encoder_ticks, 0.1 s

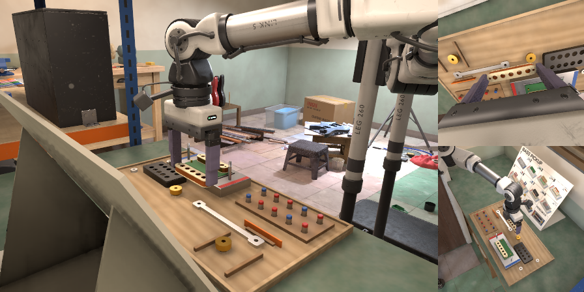R joints -30 108 96 103 74 80 -69, 706 -181 80, 0 0 -100, -2 -100 0, 101. Torso joints 647. Camera 1039 275 316, -62 -71 -32, -76 65 1
1703,3279,3144,3222,2885,2960,1260,101,647

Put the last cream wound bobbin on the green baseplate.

1733,3296,3130,3267,2871,2957,1187,91,647
